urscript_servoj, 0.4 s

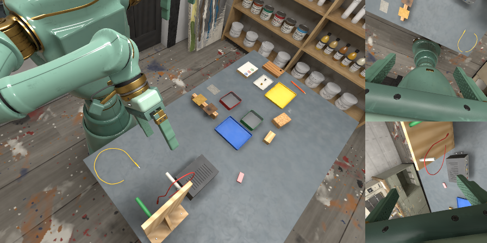R joints 112 40 -84 103 -146 108 -51, 574 -197 395, 64 -8 -76, -75 17 -64, 110. L joints 146 18 -101 76 -95 136 -171, 402 89 537, 0 0 -100, 0 -100 0, 110. Torso joints 378. Camera 709 -380 826, -23 50 -84, 80 58 13
servoj([1.9475, 0.7037, -1.4741, 1.7986, -2.5507, 1.8787, -0.8968]) # right
rq_move(0) # right
servoj([2.5487, 0.3172, -1.7658, 1.3256, -1.6627, 2.3765, -2.9878]) # left
rq_move(0) # left
set_torso([0.378])

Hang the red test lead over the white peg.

halt
